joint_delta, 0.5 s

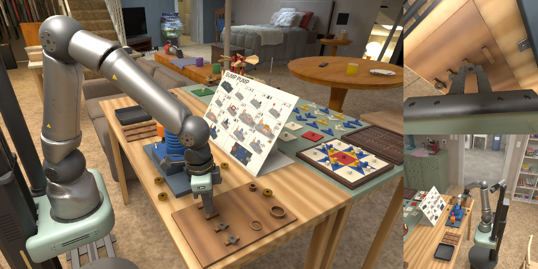R joints 42 12 -5 117 5 43 -19, 362 -319 54, 13 -8 -99, 50 86 0, 20. Torso joints 374. Base. Camera 105 -767 542, 42 78 -47, 88 -48 -1

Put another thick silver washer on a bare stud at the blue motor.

R448332523630459534644496 B500500500
